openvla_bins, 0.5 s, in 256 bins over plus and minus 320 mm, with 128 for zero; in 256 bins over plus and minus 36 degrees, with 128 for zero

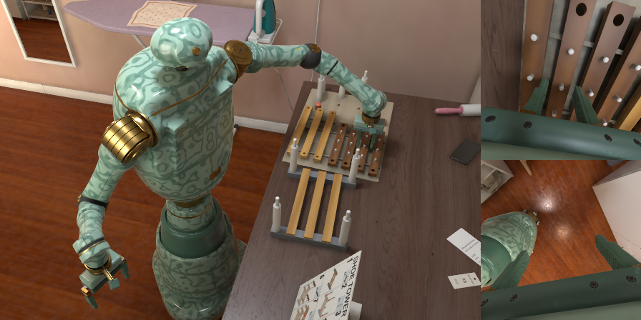R -376 373 1336, 3 72 70, -60 57 -56, 110. L 497 -67 1842, 3 72 69, -94 -21 26, 42. Base. Camera 1305, -3 -72 -70

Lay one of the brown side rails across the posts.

128 128 128 128 128 128 255 128 136 136 128 128 128 96 128 128 128
